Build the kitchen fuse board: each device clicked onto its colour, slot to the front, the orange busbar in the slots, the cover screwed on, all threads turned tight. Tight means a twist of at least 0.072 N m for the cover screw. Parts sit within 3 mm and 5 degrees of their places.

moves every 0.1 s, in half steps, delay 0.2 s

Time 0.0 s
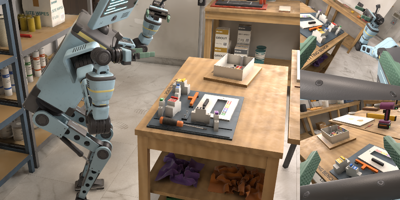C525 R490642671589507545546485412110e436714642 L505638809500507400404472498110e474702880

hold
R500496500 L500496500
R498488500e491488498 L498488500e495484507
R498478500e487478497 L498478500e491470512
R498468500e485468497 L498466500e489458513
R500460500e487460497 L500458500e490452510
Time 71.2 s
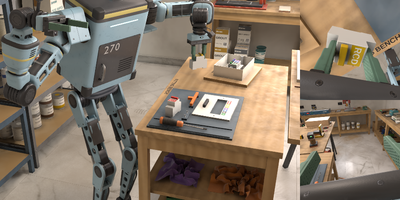C525 R434589579594507467468485406110e366659607 L556669729500600500412500453044e561621805

L535498529500462500500
L535500529500462500500
L537500528500462500500
L536498531500462500500
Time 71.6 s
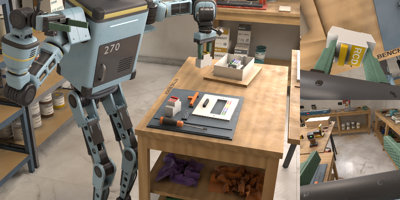C525 R434589579594507467468485406110e366659607 L564669735500600500428500430044e556620812

L536498531500462500500
L535498529500462500500
L535500529500464500500
L535500529500462500500
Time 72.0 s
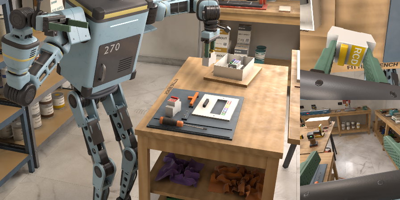C525 R434589580594507467468485406110e366659607 L572669742500600499451499413044e553618816

L535498529502462500500
L535498529502462500500
L536498531500462500500
L536498531500462500500
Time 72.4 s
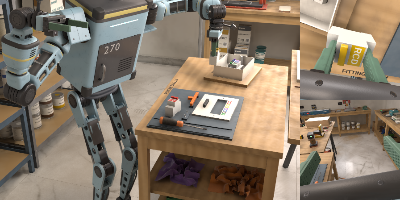C525 R434589579594507467468485406110e366659607 L579669748500600500477500403044e550617819

L535498529500464500500
L537500528500464500500
L535500529500462500500
L535498529500462500500
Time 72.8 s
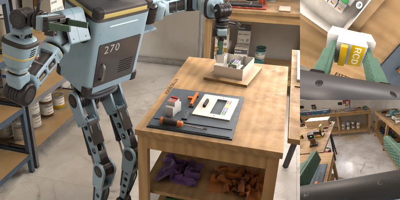C525 R434589579594507467468485406110e366659607 L586669754500600500501500400044e548617821

L535498529500462500500
L536500531500462500500
L536500531500462498500
L535498529500462498500
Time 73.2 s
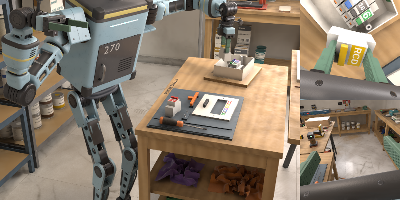C525 R434589579594507467468485406110e366659607 L595669761499600500533500406044e548616822

L535498529500462500500
L537498528500462500500
L537498528500462500500
L535498529500462500500
